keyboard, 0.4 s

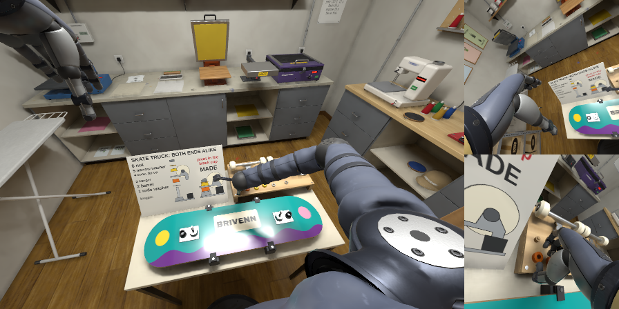R 37 702 483, 0 100 0, 17 0 99, 21, tips 16 22 106, 17 72 108, 6 44 75, -10 40 66, -21 39 60. L -236 125 267, 0 100 0, 46 0 -89, 96, tips 15 12 123, 21 -106 124, 4 -106 125, -13 -107 122, -28 -104 102. Base. Camera 1629, 0 70 72, 100 0 0

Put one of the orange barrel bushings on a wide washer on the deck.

R> d1 f8 x4 thumb 1 4 0 index 1 -3 0
